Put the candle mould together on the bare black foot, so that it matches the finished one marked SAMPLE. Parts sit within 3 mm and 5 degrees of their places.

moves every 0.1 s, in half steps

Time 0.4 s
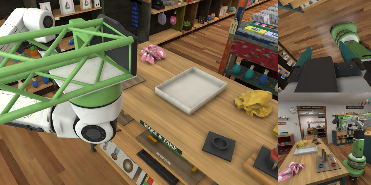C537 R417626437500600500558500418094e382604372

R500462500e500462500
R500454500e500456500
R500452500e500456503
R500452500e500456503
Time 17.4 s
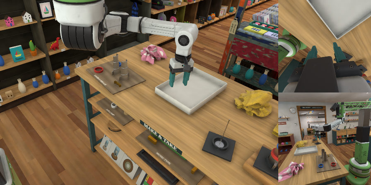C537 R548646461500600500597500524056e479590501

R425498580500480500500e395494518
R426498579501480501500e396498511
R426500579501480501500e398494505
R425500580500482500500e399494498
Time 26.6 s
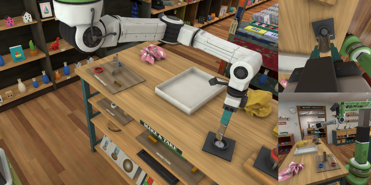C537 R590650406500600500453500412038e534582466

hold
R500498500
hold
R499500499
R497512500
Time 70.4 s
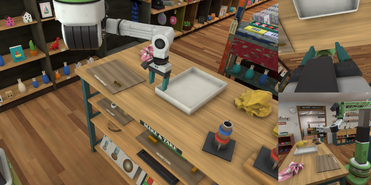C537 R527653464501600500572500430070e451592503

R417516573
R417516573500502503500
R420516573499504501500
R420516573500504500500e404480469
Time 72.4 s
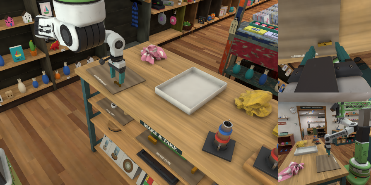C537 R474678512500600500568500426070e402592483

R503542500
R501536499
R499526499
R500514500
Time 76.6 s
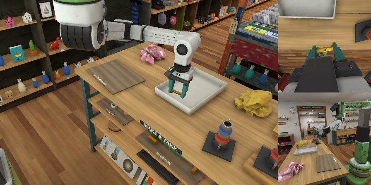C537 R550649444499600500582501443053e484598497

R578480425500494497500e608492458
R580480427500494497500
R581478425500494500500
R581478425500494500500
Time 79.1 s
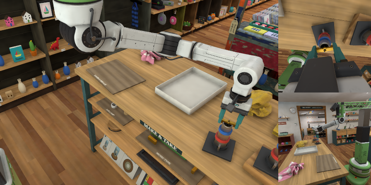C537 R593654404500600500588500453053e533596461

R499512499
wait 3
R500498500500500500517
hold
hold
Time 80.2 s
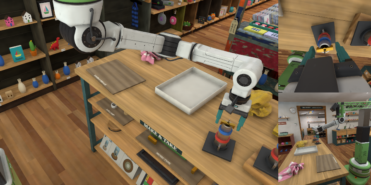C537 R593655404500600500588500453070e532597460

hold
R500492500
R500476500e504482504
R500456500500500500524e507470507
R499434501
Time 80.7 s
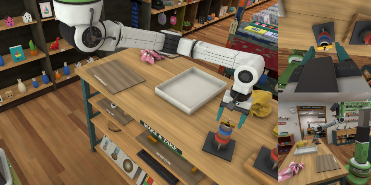C537 R593652404500600500588500453070e533594461

R500422500
R499418499
R499430499
R500448500
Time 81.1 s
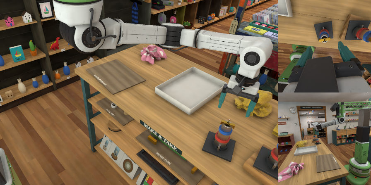C537 R593634404500600500588500453094e535586462

R500472500
R500488500
hold
hold
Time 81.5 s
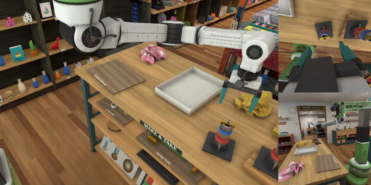C537 R593630404500600500588500453094e536585462

hold
hold
hold
hold
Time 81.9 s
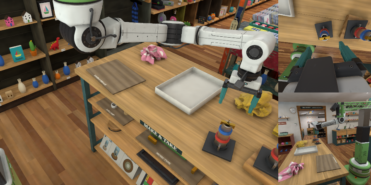C537 R593630404500600500588500453094e536585462

hold
hold
hold
hold
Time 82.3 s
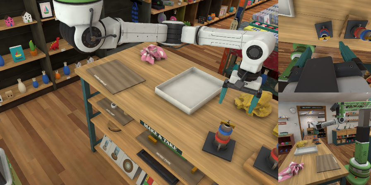C537 R593630404500600500588500453094e536585462

done
